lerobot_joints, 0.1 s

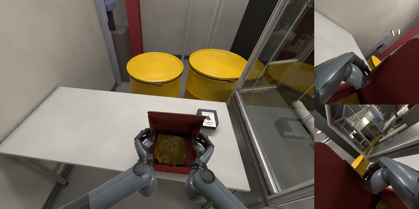R joints -10 33 -42 123 119 62 -8, 490 -130 207, 91 39 -14, 39 -92 -9, 8, tips 17 36 123, 25 60 125, 6 60 125, -13 54 120. L joints -4 30 -49 120 118 67 -9, 486 80 205, 90 -42 -14, -40 -91 10, 7, tips 17 -37 123, 25 -61 125, 6 -61 125, -13 -54 121. Torso joints 813. Base. Head 7 46. Camera 129 9 769, 69 8 -72, 12 -99 0
{"right_j1.pos": -9.7, "right_j2.pos": 33.3, "right_j3.pos": -41.8, "right_j4.pos": 122.7, "right_j5.pos": 119.4, "right_j6.pos": 62.0, "right_j7.pos": -8.4, "right_grip.pos": 8, "right_thumb_x.pos": 16.6, "right_thumb_y.pos": 35.9, "right_thumb_z.pos": 123.4, "right_index_x.pos": 24.7, "right_index_y.pos": 60.5, "right_index_z.pos": 125.5, "right_middle_x.pos": 5.6, "right_middle_y.pos": 59.9, "right_middle_z.pos": 125.3, "right_ring_x.pos": -13.2, "right_ring_y.pos": 54.3, "right_ring_z.pos": 120.3, "left_j1.pos": -4.5, "left_j2.pos": 29.5, "left_j3.pos": -48.9, "left_j4.pos": 120.0, "left_j5.pos": 118.4, "left_j6.pos": 67.1, "left_j7.pos": -8.9, "left_grip.pos": 8, "left_thumb_x.pos": 17.1, "left_thumb_y.pos": -36.8, "left_thumb_z.pos": 123.4, "left_index_x.pos": 24.7, "left_index_y.pos": -60.7, "left_index_z.pos": 125.0, "left_middle_x.pos": 5.6, "left_middle_y.pos": -60.7, "left_middle_z.pos": 125.0, "left_ring_x.pos": -13.2, "left_ring_y.pos": -53.6, "left_ring_z.pos": 121.3, "t1.pos": 812.7, "forward.pos": 0.0, "left.pos": 0.0, "turn_left.pos": 0.0, "pan.pos": 6.8, "tilt.pos": 45.8}

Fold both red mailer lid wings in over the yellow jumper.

{"right_j1.pos": -9.9, "right_j2.pos": 33.5, "right_j3.pos": -42.3, "right_j4.pos": 122.6, "right_j5.pos": 120.1, "right_j6.pos": 61.1, "right_j7.pos": -8.5, "right_grip.pos": 0, "right_thumb_x.pos": 18.6, "right_thumb_y.pos": 45.8, "right_thumb_z.pos": 120.5, "right_index_x.pos": 23.6, "right_index_y.pos": 50.2, "right_index_z.pos": 122.2, "right_middle_x.pos": 5.6, "right_middle_y.pos": 50.7, "right_middle_z.pos": 121.5, "right_ring_x.pos": -13.4, "right_ring_y.pos": 54.1, "right_ring_z.pos": 120.2, "left_j1.pos": -4.7, "left_j2.pos": 29.7, "left_j3.pos": -49.3, "left_j4.pos": 119.7, "left_j5.pos": 118.6, "left_j6.pos": 66.3, "left_j7.pos": -8.3, "left_grip.pos": 0, "left_thumb_x.pos": 19.1, "left_thumb_y.pos": -47.0, "left_thumb_z.pos": 120.2, "left_index_x.pos": 23.7, "left_index_y.pos": -50.0, "left_index_z.pos": 121.7, "left_middle_x.pos": 5.6, "left_middle_y.pos": -54.5, "left_middle_z.pos": 122.3, "left_ring_x.pos": -13.3, "left_ring_y.pos": -52.5, "left_ring_z.pos": 120.5, "t1.pos": 812.6, "forward.pos": 0.0, "left.pos": 0.0, "turn_left.pos": 0.0, "pan.pos": 6.8, "tilt.pos": 45.8}
